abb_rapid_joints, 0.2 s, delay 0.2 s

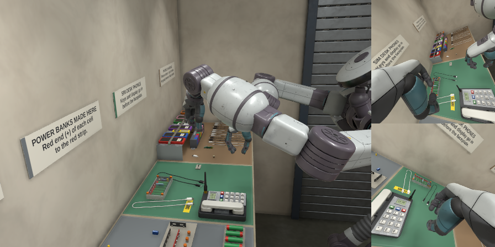R joints 131 25 -90 119 67 -101 105, 636 54 226, 0 -2 -100, 97 -24 0, 27, tips 22 34 153, 34 81 155, 9 82 155. L joints 134 50 -81 82 113 -78 -25, 799 248 383, 0 0 -100, -50 87 0, 10, tips 24 -37 133, 26 -80 136, 9 -55 93. Torso joints 412. Base. Camera 599 1330 773, 20 -93 -31, -98 -20 -4
T_ROB_R: MoveAbsJ [131.3,24.6,-89.9,118.9,66.7,-101.0,104.8], vmax, fine, tool0;
T_ROB_R: g_MoveTo 27.2;
T_ROB_R: Set_thumb [21.5,33.9,153.0];
T_ROB_R: Set_index [33.9,81.4,154.6];
T_ROB_R: Set_middle [8.7,81.7,154.8];
T_ROB_L: MoveAbsJ [133.6,50.1,-80.8,81.8,112.5,-77.7,-25.1], vmax, fine, tool0;
T_ROB_L: g_MoveTo 10.0;
T_ROB_L: Set_thumb [23.8,-36.7,133.3];
T_ROB_L: Set_index [25.9,-79.7,135.5];
T_ROB_L: Set_middle [8.7,-54.7,92.5];
Set_torso [412.4];
Set_base [0.0,0.0,0.0];

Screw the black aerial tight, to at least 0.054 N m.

Stop;
